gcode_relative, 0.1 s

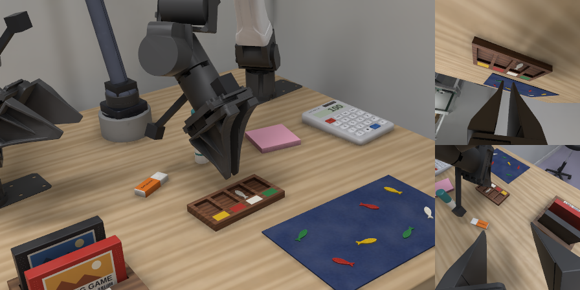R 211 -207 156, 62 48 -61, 70 -70 16, 75. L 330 -21 54, 66 6 -75, -14 99 -5, 14. Camera 901 -485 468, -70 55 -45, 64 77 -6

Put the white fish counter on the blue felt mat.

T2 G91 G1 X2.9 Y3.4 Z-5.3 A0.2 B0.1 C-0.4 S14.0
